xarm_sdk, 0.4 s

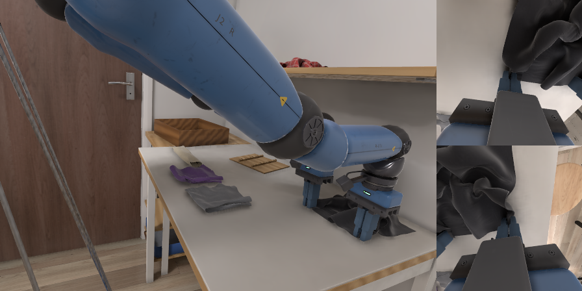R 694 -137 13, 1 2 -100, 0 -100 -2, 7. L 683 24 13, 0 -6 -100, 0 -100 6, 6. Base. Camera 134 -460 336, 43 87 -25, 90 -42 8
right.set_servo_cartesian([693.8, -136.8, 13.4, -178.9, -0.5, 0.2])
right.set_gripper_position(63)
left.set_servo_cartesian([683.4, 24.0, 13.2, 176.6, -0.3, -0.1])
left.set_gripper_position(50)
base.move(0.0, 0.0, 0.0)

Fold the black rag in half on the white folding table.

right.set_servo_cartesian([693.1, -136.9, 10.0, -179.0, -0.1, 0.2])
right.set_gripper_position(68)
left.set_servo_cartesian([682.7, 24.8, 9.7, 177.1, -0.2, -0.1])
left.set_gripper_position(64)
base.move(0.0, 0.1, 0.0)
